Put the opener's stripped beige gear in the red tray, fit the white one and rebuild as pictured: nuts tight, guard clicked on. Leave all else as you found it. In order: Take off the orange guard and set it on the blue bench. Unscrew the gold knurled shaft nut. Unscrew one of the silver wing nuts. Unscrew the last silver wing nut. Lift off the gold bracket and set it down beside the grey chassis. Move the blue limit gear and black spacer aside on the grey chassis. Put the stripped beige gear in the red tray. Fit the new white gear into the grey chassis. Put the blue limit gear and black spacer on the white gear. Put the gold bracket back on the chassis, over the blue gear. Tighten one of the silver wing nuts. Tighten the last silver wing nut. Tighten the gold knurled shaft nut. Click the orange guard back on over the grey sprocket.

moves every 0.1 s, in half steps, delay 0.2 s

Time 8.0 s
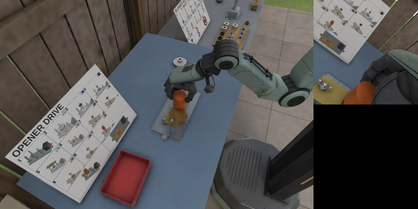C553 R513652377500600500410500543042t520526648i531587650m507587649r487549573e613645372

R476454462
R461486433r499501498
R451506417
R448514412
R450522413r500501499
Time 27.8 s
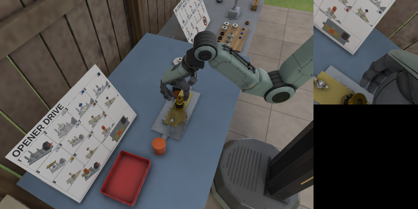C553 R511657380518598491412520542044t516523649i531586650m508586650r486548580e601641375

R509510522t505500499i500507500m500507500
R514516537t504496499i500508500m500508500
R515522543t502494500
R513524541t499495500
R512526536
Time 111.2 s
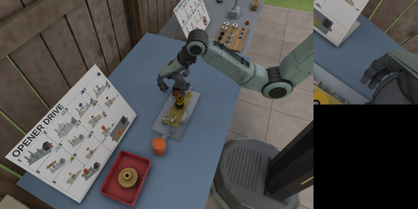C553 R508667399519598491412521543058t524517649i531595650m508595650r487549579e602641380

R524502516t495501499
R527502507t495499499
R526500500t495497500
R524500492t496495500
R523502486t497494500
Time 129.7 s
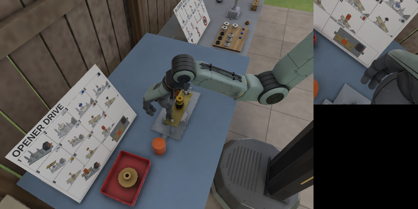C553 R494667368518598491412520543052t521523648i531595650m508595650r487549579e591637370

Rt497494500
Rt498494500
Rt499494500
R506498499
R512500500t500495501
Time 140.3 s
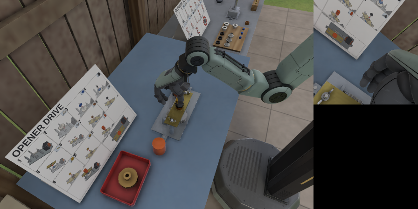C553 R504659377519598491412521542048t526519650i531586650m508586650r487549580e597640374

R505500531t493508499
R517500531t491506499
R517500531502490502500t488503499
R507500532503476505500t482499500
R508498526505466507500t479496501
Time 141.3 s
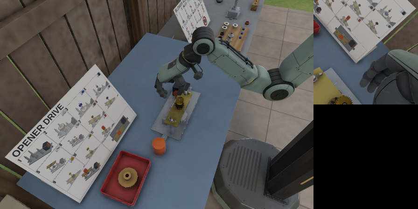C553 R506658385512599499402512513039t515528648i531586650m508586650r487549580e602641378

R517496483498468510500
R517498481499468508500
R518498477499466508500
R520500475497466508500
R515500484497462506500
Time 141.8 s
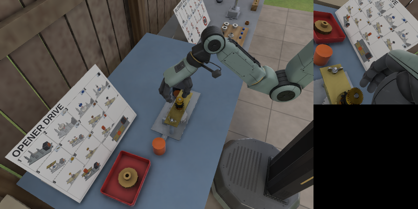C553 R511657380503600501402504481040t519526648i531586650m508586650r487549580e609644378

R507498495498452502500
R500500500498446500500
R498502502498444498500
R498500502500460498500
R500498502500484500500
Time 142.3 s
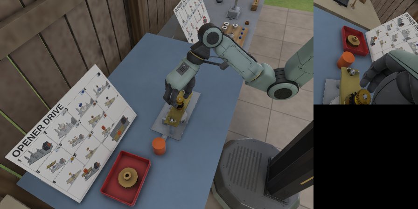C553 R514657377499600500420500440041t519526648i531586650m508586650r487549580e608643380

hold
hold
Ri500501500
Rt500503500i500497500m500496500
R498500500t500505500i500496500m500495500
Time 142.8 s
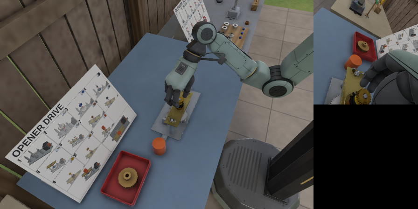C553 R514657377499600500428500430041t519526648i531586650m508586650r487549580e604642382

Ri500496500m500495500
Rt500504500i500496500m500495500
Rt500503500i500496500m500495500
Rt500503500i500496500m500495500
Rt500504500i500496500m500495500
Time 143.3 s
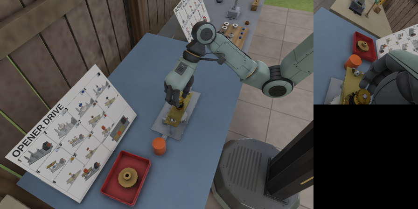C553 R513657377500600500428500430029t519532648i531581650m508579650r487549580e604642382

Rt500504500i500496500m500499500
Rt500499500i500501500m500499499
Rt501509498i499497499m500494498r500500498
Rt502518495i499492498m500490496r500500496
Rt502521493i499490497m499489495
R502500500500516500500t502522493i499489497m499488495r500500496
R502500498500540500500r500500497
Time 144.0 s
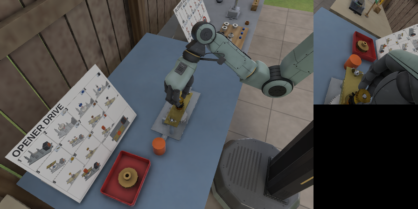C553 R513657377500600500428500431021t520536648i531577650m508575650r487549577e604642382

R500500498500554500500t502516496i498492498m500492498r500500497
R500500498500558500500t504519495i498491498m500490497r500501497
R500500500500542500500t506521493i498491497m500488495r500501497
R500500502500518500500t507524492i498490497m499486494r500501497
Rt508524492r500501497
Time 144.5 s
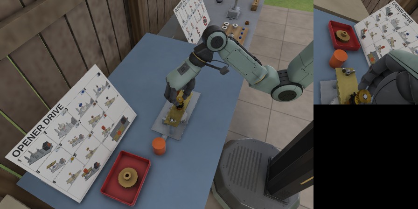C553 R513657376500600500406500465019t516537648i531574650m508576650r487550572e611644379

Rt509524492i498491497r500501497
Rt509523493r500501498
Rt504511498i499496499m500493498r500501500
Rt499500500i500499500m501500500r500499502
Rt500499500i500501500m500501500
hold
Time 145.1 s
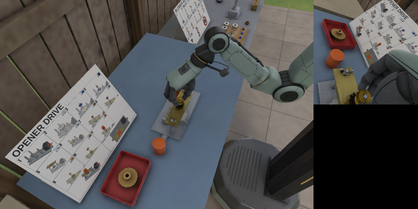C553 R513657376500600500405500468019t516536648i531574650m508575650r486551568e613644378

Rt501500500i500501500m499500500
Rt500499500i500501500m500501500
R500500500t501495500i500505500m500506500r500500501
Rt502491500i499510500m500510499r500499505
Rt503489500i499512500m500511499r500499507
Rt503489500i500511500m500510500r500499506
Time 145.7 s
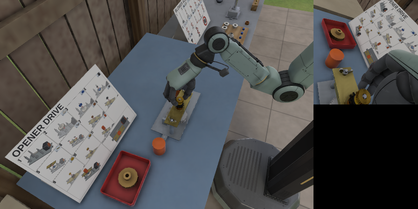C553 R513657377500600500405500469030t516531648i531580650m508581650r487550570e612644378

Rt502490500i500510500m501510500r500499504
Rt501491500i500509500m500509500r500500503
Rm500506500r500500502
hold
hold
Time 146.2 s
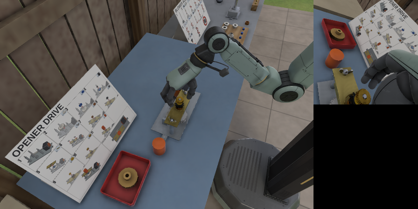C553 R513657377500600500405500469063t519515648i531597650m508597650r487549579e612644378

hold
R500484500500508500500
R500462500500520500500
R494454489500530500500
R486462475500534500500
R473480455500534500500
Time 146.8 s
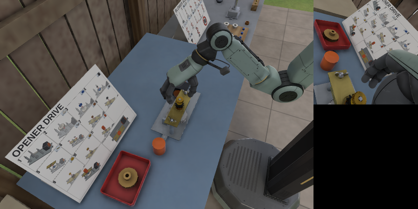C553 R513651377500600500402500479066t519514648i531599650m508599650r487549579e611644378

R460502435500534500500
R454512425502534500500
R454514423502534500500
R456516422500534500500
R456516424500534502500
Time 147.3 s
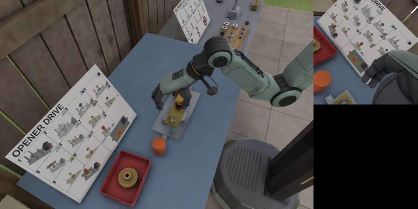C553 R504649361500600500401500513066t519514648i531599650m508599650r487549579e604642371

R461522433500532502500
R467534444500528502500
R476550460500518502500
R486562475500508500500
R494566487
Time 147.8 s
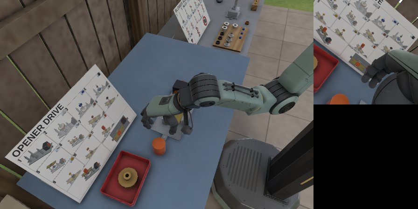C553 R493657342500600500409500542066t519514648i531599650m508599650r487549579e595638360

R498562498
R500544500
R502518502
hold
hold
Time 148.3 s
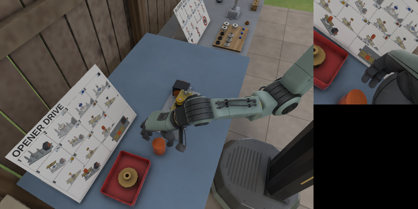C553 R491672340501600500410500544066t519514648i531599650m508599650r487549579e597639360

R500504500
R498522500
R498542500
R500546500
R500542500
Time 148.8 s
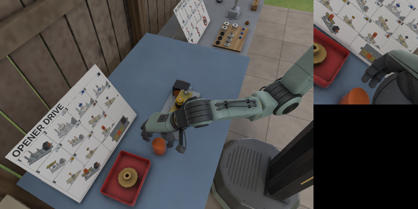C553 R491675340500600500410500544066t519514648i531599650m508599650r487549579e598639360

R500524500
hold
hold
Rt500504500i500498500m500498500
Rt500507500i500495500m500495500
Ri500495500m500495500
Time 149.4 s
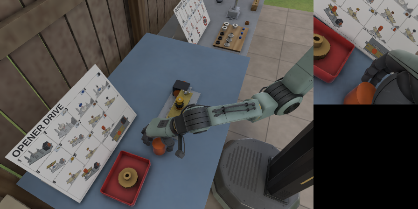C553 R491682340500600500410500544066t519514648i531599650m508599650r487549579e599640361

Rt500504500i500495500m500495500
Rt500503500i500495500m500495500
Rt500503500i500495500m500495500
Rt500503500i500495500m500495500
Rt500503500i500495500m500495500
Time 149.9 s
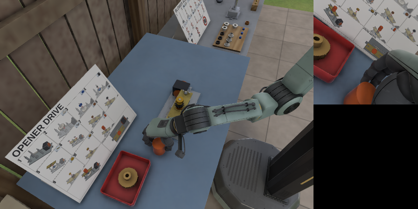C553 R491682340500600500410500544050t519521648i531591650m508591650r487549579e599640361

Rt500499500i500499500m500499500
Rt501517497i499492498m500492497r500500499
Rt503536490i498484496m500484494r500500496
Rt505549482i498477493m499477491
Rr500500496
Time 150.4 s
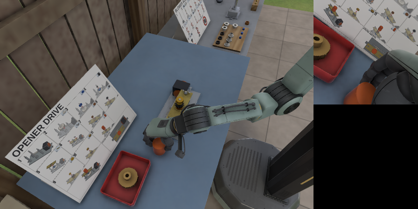C553 R491682340500600500410500544044t519523648i531586650m508587649r487549579e599640361

R500488502t505548482i497475493m499476491r500500497
R500472502r500500497
R500454500r500501497
R500440500
R500420500r500501497
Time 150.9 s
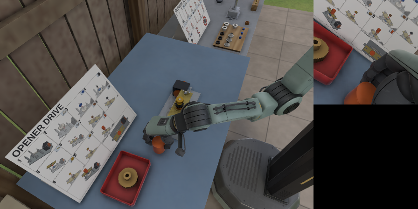C553 R491678340500600500410500544042t519525648i531586650m507586649r487549573e599640361

R500404500500500500500
R503398507r500501497
R509400518
R522414538
R533432556
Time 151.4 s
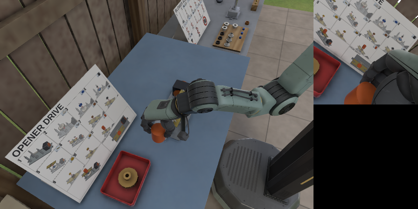C553 R492654341499600500410499543042t519525648i531586650m507586649r487550568e594637359

R541456570
R546474577
R549486581
R549490581
R548496579
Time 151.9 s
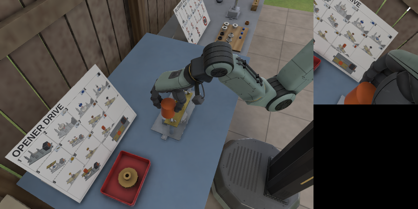C553 R502640358499600500410499543042t519525648i531586650m507586649r487551568e594638364

R541502570
R529520547
R514538525
R507550509
R502554502
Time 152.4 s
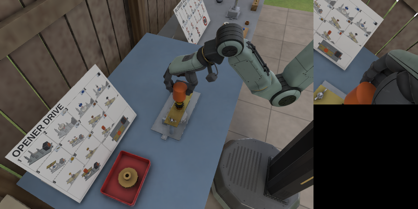C553 R513642376500600500410500543042t519525648i531586650m507586649r487551568e604642371

R500552500
R500544500
R500526500
R500508500
hold
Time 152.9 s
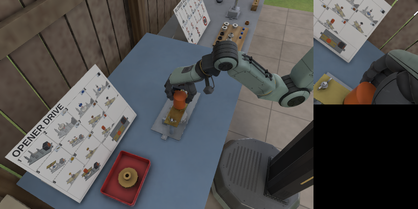C553 R513655377500600500410500543042t519525648i531586650m507586649r487551568e614645372

hold
R500506500
R498512500
R498516500
R500516500
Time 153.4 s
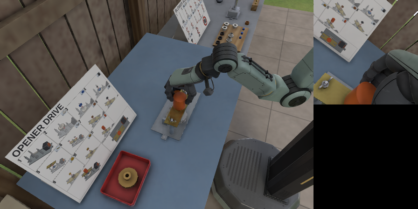C553 R513657377500600500410500543042t519525648i531586650m507586649r487551568e615645373

R500514500
R500520500
R500526500
R500530500
R498530500
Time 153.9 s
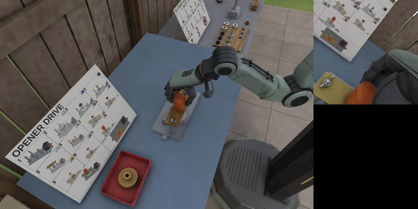C553 R513659376499600500410499544042t519525648i530586650m507586649r487551568e616645373

hold
hold
R500520500
R500510500
R500502500
R500494500
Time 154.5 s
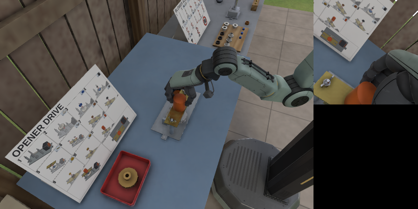C553 R513659376499600500410499544042t519525648i530586649m507586649r487551568e617645373

R500494500
hold
R500494500
hold
Rt504538488i498481495m501482494r500501500
Rt501513498i499494499m500494499
Rt500499500i500501500m499500500r500499500
